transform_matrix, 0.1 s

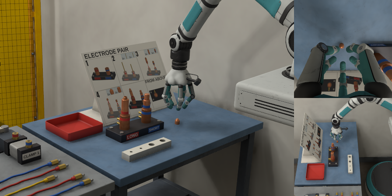R 642 -136 82, 0 0 -100, 84 54 0, 40, tips 0 -28 146, 26 -9 146, 16 22 147, -17 22 147, -26 -9 146. Camera -514 1296 714, 64 -70 -31, -73 -69 3
matrix: -0.539 0.842 0.001 0.642 0.842 0.539 0.003 -0.136 0.002 0.002 -1.000 0.082; gripper: 0.040; thumb: 0.000 -0.028 0.146; index: 0.026 -0.009 0.146; middle: 0.016 0.022 0.147; ring: -0.017 0.022 0.147; little: -0.026 -0.009 0.146

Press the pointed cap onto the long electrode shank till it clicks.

matrix: -0.539 0.842 0.003 0.640 0.842 0.539 -0.002 -0.142 -0.004 0.002 -1.000 0.065; index: 0.027 -0.009 0.146; middle: 0.017 0.023 0.146; ring: -0.017 0.023 0.146; little: -0.027 -0.009 0.146
